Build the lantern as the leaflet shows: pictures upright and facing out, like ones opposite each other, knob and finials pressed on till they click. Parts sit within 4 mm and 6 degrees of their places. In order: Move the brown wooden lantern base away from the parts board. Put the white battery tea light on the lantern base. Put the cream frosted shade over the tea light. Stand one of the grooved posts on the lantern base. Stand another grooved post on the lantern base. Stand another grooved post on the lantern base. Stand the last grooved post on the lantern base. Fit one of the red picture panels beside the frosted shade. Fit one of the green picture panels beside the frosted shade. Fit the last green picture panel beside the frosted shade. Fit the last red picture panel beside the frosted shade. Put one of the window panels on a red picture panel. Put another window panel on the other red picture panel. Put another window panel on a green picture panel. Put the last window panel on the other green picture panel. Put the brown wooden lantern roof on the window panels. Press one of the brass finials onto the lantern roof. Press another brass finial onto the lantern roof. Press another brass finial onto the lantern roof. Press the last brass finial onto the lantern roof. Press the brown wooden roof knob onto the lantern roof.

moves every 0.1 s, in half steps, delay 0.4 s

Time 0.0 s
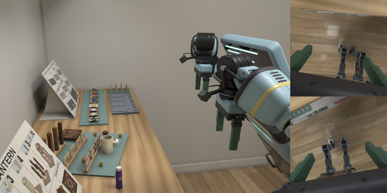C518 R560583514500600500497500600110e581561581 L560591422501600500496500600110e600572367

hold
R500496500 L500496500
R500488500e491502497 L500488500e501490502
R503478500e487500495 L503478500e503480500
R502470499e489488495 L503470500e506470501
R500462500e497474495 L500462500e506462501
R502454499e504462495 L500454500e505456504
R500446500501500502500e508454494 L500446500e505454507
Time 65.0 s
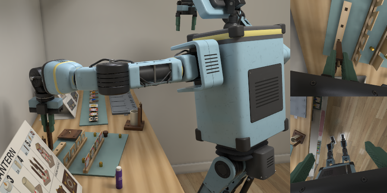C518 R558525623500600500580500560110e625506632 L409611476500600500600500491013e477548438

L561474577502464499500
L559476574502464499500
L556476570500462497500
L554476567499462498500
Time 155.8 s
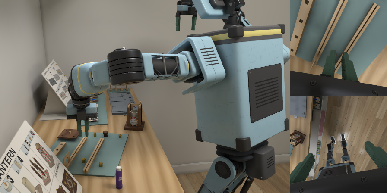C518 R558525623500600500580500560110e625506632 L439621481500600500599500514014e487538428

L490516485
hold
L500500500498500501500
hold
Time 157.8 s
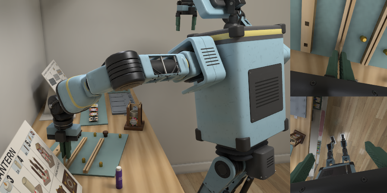C518 R558525623500600500580500560110e625506632 L428633462500600500600500491002e486541428

L500468500
L500450500
L503440505500498500500
L521446530500490500500
L540458557502478499500
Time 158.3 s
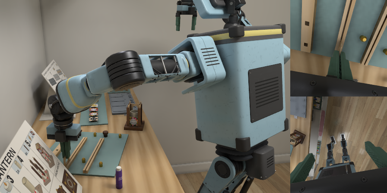C518 R557525623500600500580500560110e625506632 L428632462500600500600500491001e487540428

L550470575500470497500
L554476581499464498500
L553480580500462500500e490510507
L550482575500462500500
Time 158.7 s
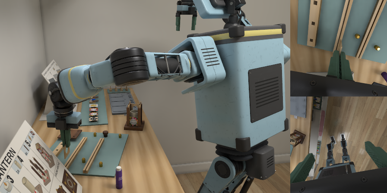C518 R558525623500600500580500560110e625506632 L431619467499600500600501496001e490536425

L546482573502462499500
L546484570502462499500
L545484568500462500500
L544482567500462500500
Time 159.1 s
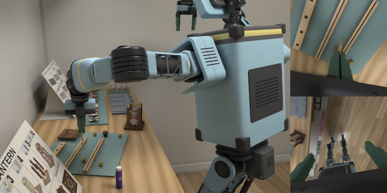C518 R558525623500600500580500560110e625506632 L441615482500600500598500520001e489537426

L543482565502462499500
L543484565502462499500
L543484565500462497500
L543484565500462497500
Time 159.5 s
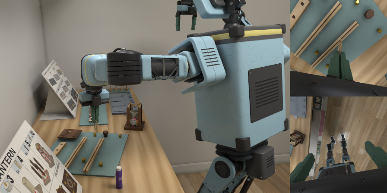C518 R558525623500600500580500560110e625506632 L451611498499600500588501547001e485540430

L544484567500462500500
L545484568500462500500
L546482570500462500500
L546482570500462500500
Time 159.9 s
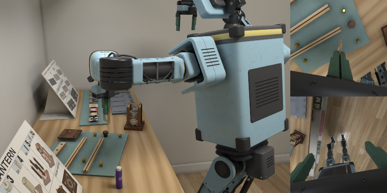C518 R558525623500600500580500560110e625506632 L462607514500600500569500572001e476546439

L548482576502462499500e466530587
L552482578502462499500
L554480581500464500500
L553484580500466500500
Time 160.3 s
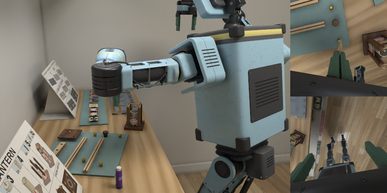C518 R558525623500600500580500560110e625506632 L472603529500600500546500589001e468555454

L538504559500476500500
L521520534500488500500
L508518511502496499500
hold
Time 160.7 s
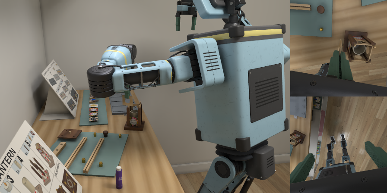C518 R557525623500600500580500560110e625506632 L482599544500600500522500597001e463559471

hold
hold
L501502502
L500506500498500501500
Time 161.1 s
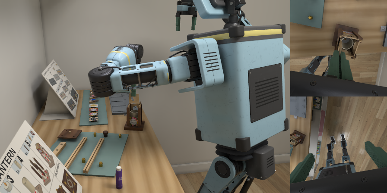C518 R558525623500600500580500560110e625506632 L488601553500600500511500599001e462563482

L500512500
L500518500
L498520501
L498518501
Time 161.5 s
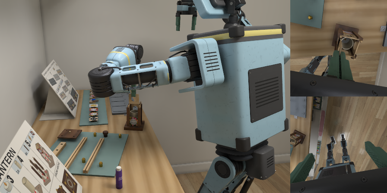C518 R558525623500600500580500560110e625506632 L488602553500600500511500599001e462563482

L500516500
L500514500
hold
hold
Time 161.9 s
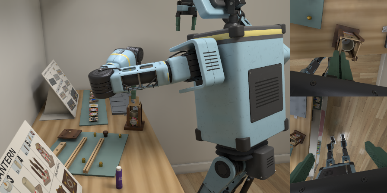C518 R558525623500600500580500560110e625506632 L488605553500600499511501599001e462565482

L500500500
hold
L500504500
L500516500
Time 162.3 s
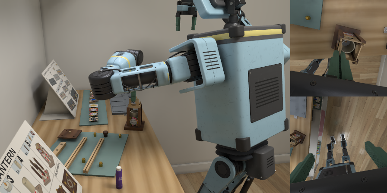C518 R558525623500600500580500560110e625506632 L488608553500600499511501599001e462566482

L500530500
L500544500
L499548498
L500536500
L500520500
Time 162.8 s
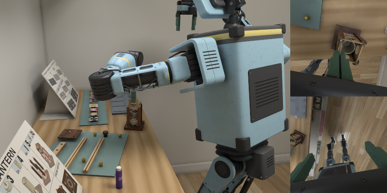C518 R558525623500600500580500560110e625506632 L488610553500600499511501599001e462566481

hold
L500502500
hold
hold
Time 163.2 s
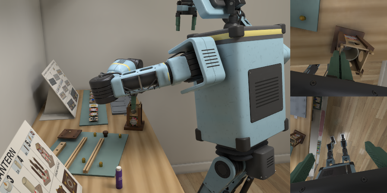C518 R557525623500600500580500560110e625506632 L488619553500600499511501599001e463570480

L500500500500500500510
L500500500500500500509
hold
hold
hold
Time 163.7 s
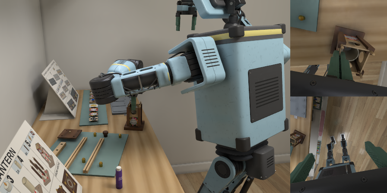C518 R558525623500600500580500560110e625506632 L488619553500600500511501599001e463570480

hold
L500486500
L500470500
L500458500
L496456498500500500540e496476501
L469466487500500500540
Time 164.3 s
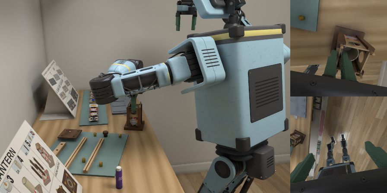C518 R558525623500600500580500560110e625506632 L488619553500600499511501599010e463570480

L438480477500500500540
L417504468499498498540
L407520465500498500540
L404530464500500500540
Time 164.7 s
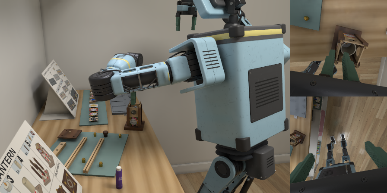C518 R558525623500600500580500560110e625506632 L487610552499600500511500599024e462567481

L403532465500500500529
L403532465
L404532464
L406532466501500502500
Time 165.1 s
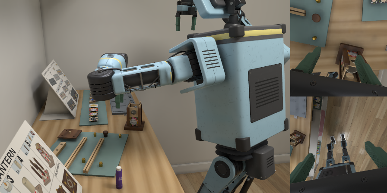C518 R557525623500600500580500560110e625506632 L468612545500600499510501600082e463563470

L406532466
L406532466
L404532467
L407532468e494504516
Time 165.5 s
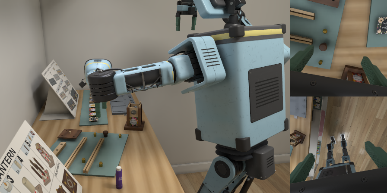C518 R558525623500600500580500560110e625506632 L447619538500600499510501599104e465562463

L412534469
L436532479501498502500
L462528488
L484520494
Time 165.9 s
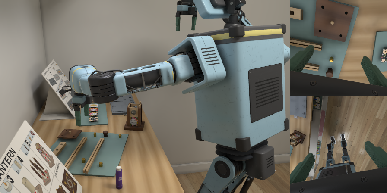C518 R558525623500600500580500560110e625506632 L423627529500600500510500599104e465563465

L496508501
hold
L501498502500500500500
L500500500
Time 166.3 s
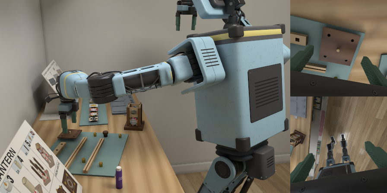C518 R558525623500600500580500560110e625506632 L414633525500600500509500600104e464565468

L500510500
L500522500
L500526500
L500522500
L500520500
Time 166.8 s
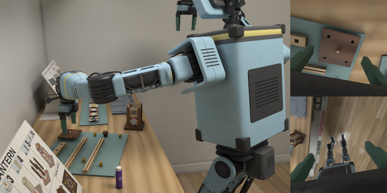C518 R558525623500600500580500560110e625506632 L413634525500600500509500600104e464565468

L500520500
L500514500
L500508500
hold
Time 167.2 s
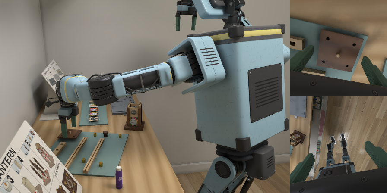C518 R557525623500600500580500560110e625506632 L413638525500600500509500600104e464567469

hold
L500500500500500500460
L500500500500500500460
L500500500500500500460
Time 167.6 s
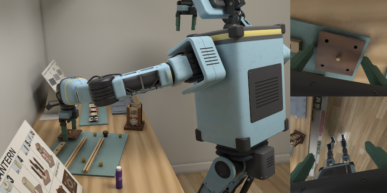C518 R558525623500600500580500560110e625506632 L414642525500600500509500600104e464568470

L500500500500500500460
L500500500500500500490
L500500500500500500490
L500500500500500500490
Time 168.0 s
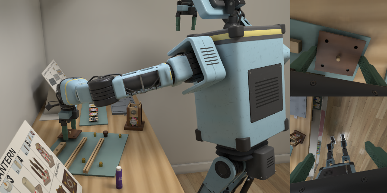C518 R558525623500600500580500560110e625506632 L414642525500600500509500600087e464568470

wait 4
L500482500
L504464502
L529454514
L559452529
L578452538
L587454544
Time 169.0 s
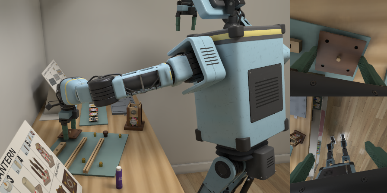C518 R557525623500600500580500560110e625506632 L414640525500600500509500600087e464568469

L588456546
L589456547e497490507
L591458546e496492515
L592456548e493496522
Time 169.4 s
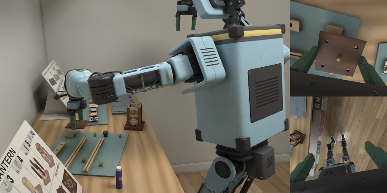C518 R558525623500600500580500560110e625506632 L424630531499600500509500600087e465564465

L591458546499502498500
L591458546
L589456547
L591458546
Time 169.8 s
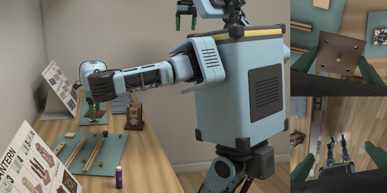C518 R558525623500600500580500560110e625506632 L444620541499600500509500600087e464562466

L591464546
L584476544
L558504530
L528528515
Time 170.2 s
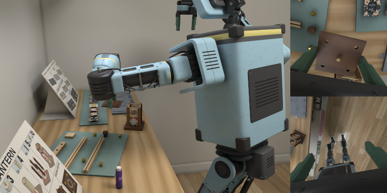C518 R558525623500600500580500560110e625506632 L466610552500600500510500600087e462564478

L511524505
hold
L500500500
hold
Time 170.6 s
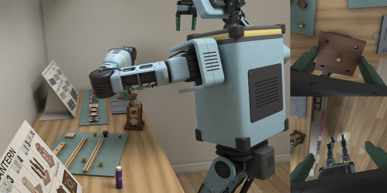C518 R558525623500600500580500560110e625506632 L481607560500600500510500599087e462567487

L500502500
L510504498
L522508497
L525508497
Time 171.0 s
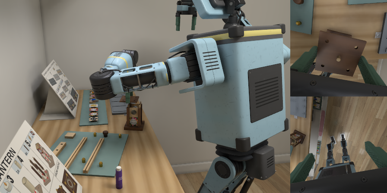C518 R557525623500600500580500560110e625506632 L482609561500600500510500599087e462567487

L523506498e501498504
L517504500
L512504499500502500500
L506508498
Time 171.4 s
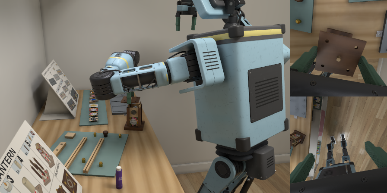C518 R557525623500600500580500560110e625506632 L484610560500600500510500600087e462568487

L502510499
L500510500
L500510500
L500508500
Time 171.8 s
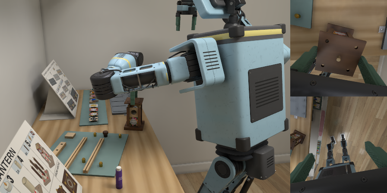C518 R558525623500600500580500560110e625506632 L488611560500600500511500599087e462568488

L500508500
hold
hold
hold
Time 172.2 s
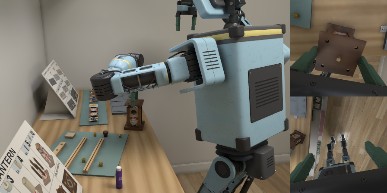C518 R558525623500600500580500560110e625506632 L488614560500600500511500599087e463569488

L500506500
L500510500
L500510500
L500508500
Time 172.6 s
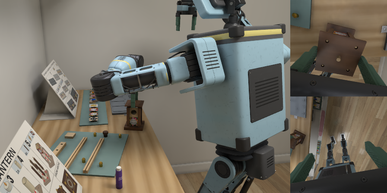C518 R558525623500600500580500560110e625506632 L488615560500600500511500599087e463569488

hold
L500502500
hold
hold
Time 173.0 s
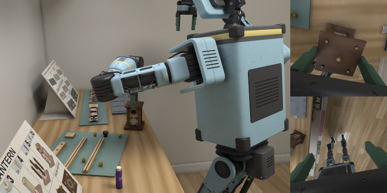C518 R558525623500600500580500560110e625506632 L488616560500600500511500599087e463570488

L500500500500500500510
hold
hold
hold
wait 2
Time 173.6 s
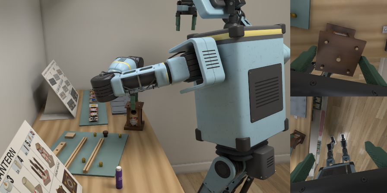C518 R558525623500600500580500560110e625506632 L488617560500600500511500599097e463570488

L500472500
L499444496500500500460
L490440475501500502460
L477454450500500500460
L467480425500502500460
L461508410500504500460
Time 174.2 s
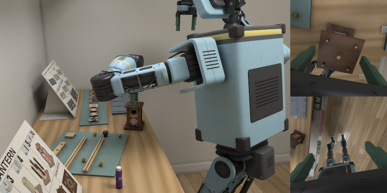C518 R557525623500600500580500560110e625506632 L488613560500600500511500599097e463569488

L459530407499504498474
L461544413
L466564426500502500500
L473580441
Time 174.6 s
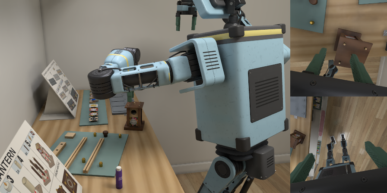C518 R558525623500600500580500560110e625506632 L483605547499600500512500599045e462563477

L480590458
L486592473
L492578489
L498556497
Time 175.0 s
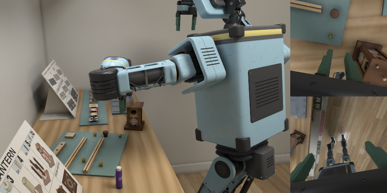C518 R558525623500600500580500560110e625506632 L475617530500600500514500599026e468557454

L500530500
hold
hold
hold
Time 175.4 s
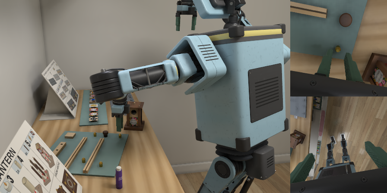C518 R557525623500600500580500560110e625506632 L473635524500600500514500599026e470558450

L499504498
L500510497
L500522497
L500528500
L498520501
